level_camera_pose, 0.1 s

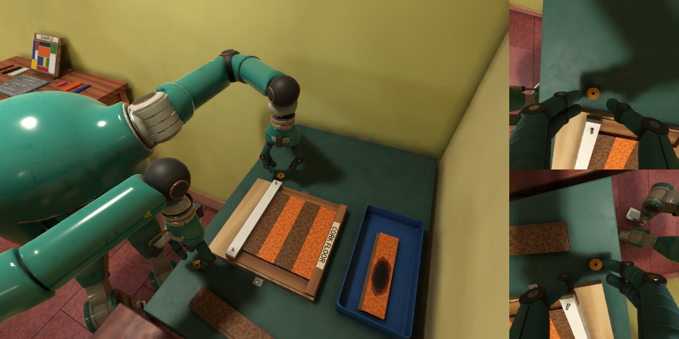R -153 550 327, 0 100 0, -80 0 60, 33, tips 0 -26 145, 12 25 146, -12 24 146. L 52 550 606, 0 100 0, 95 0 -31, 34, tips 0 26 146, 12 -25 146, -12 -25 147. Base. Camera 585, -3 68 74, 100 5 0
R462637332500600500420500560033t500500500i500500500m500500500 L513638402500600500595500469034t500500500i500500500m500500500 B500500500

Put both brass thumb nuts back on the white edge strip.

R462638332500600500420500560034t500501500i500500499
